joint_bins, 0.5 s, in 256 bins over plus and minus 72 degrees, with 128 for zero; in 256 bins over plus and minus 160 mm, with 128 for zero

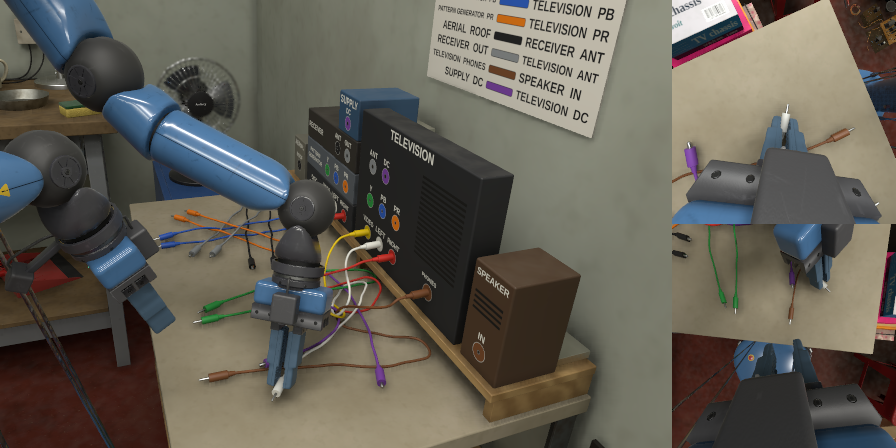R joints -35 -39 130 -9 -68 22, 267 -122 907, 40 11 -91, 26 -96 0, 27. L joints -40 30 40 25 -71 -95, 414 -176 809, -24 -32 -92, -80 60 1, 11. Torso joints 785. Base. Camera 236 -730 1308, 36 83 -43, 92 -38 5

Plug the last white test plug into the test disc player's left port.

152 142 118 164 117 35 72 139 103 182 114 109 169 1 128 128 128 128
